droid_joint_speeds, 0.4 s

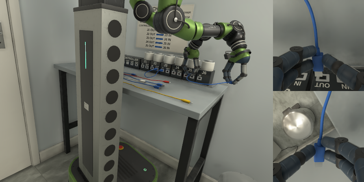R joints 23 -7 102 -40 -90 -98, 367 -422 904, -1 0 -100, 30 95 0, 9, tips 0 -12 145, 12 13 146, -12 14 147. L joints -58 27 57 -20 -111 -30, 377 -192 890, 7 -10 -99, -5 99 -11, 8, tips 0 13 144, 12 -11 146, -12 -13 146. Torso joints 772. Base. Camera -485 -664 1062, 65 69 -32, 74 -66 8

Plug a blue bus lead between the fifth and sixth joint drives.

[0.00, 0.00, 0.00, 0.00, 0.00, 0.00, 1.00, 0.000, 0.000, 0.000, 0.000, 0.000, 0.000, 0.000, 0.000, 0.000, 0.03, 0.05, -0.16, 0.00, 0.10, 0.01, 1.00, 0.000, 0.000, 0.000, 0.000, 0.000, 0.000, 0.000, 0.000, 0.000, 0.000, 0.000, 0.000, 0.000]
